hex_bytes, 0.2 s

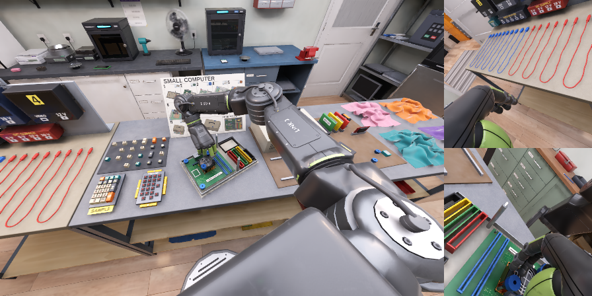R -59 490 414, 0 100 0, 61 0 -80, 28, tips 15 25 124, 24 68 125, 6 68 125, -10 41 64, -21 39 59. L -566 353 -12, 1 100 0, 89 -1 -46, 96, tips 15 12 123, 21 -106 124, 4 -106 125, -13 -107 122, -28 -104 102. Base. Head -28 48. Camera 572, 0 74 67, 100 0 0

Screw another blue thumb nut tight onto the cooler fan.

80F7FA7FF8127F02D2B608008008008008008008008008008017FD816800800800800800800800800800000800800800800800800800800800800800800800800800800800800800800
